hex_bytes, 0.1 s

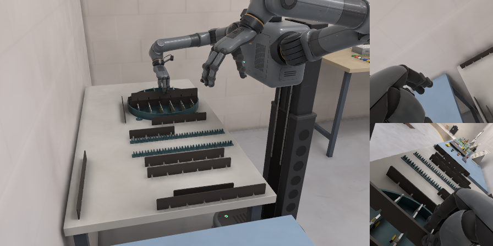R -109 602 1643, 1 100 -6, 30 -6 -95, 0, tips 17 39 123, 24 54 124, 6 53 124, -13 42 57. L 109 270 846, 0 100 -1, 91 1 41, 96, tips 17 13 122, 29 -106 123, 6 -107 125, -18 -107 121. Base. Camera 725, 0 44 90, 100 0 0

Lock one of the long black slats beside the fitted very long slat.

8017F6833800800800FFF800800800800800800800800800800800800800800800800800800000800800800800800800800800800800800800800800800
